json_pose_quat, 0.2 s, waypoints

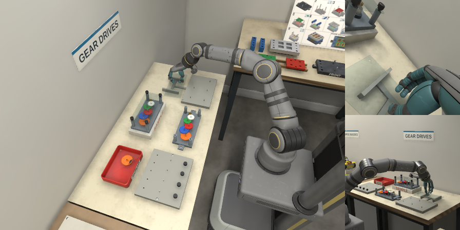R 579 -259 49, 0 0 -100, 100 8 0, 22, tips 13 22 104, 20 56 105, 5 57 106. Base. Camera 317 586 791, 21 -62 -75, -95 -31 -1
{"arm": {"position": [0.579, -0.259, 0.049], "rotation": [0.002, -0.677, -0.736, 0.000], "gripper": 0.022, "thumb": [0.013, 0.022, 0.104], "index": [0.020, 0.056, 0.105], "middle": [0.005, 0.057, 0.106]}, "base": [0.000, 0.000, 0.000]}

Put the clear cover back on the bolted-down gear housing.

{"arm": {"position": [0.579, -0.259, 0.041], "gripper": 0.023}}
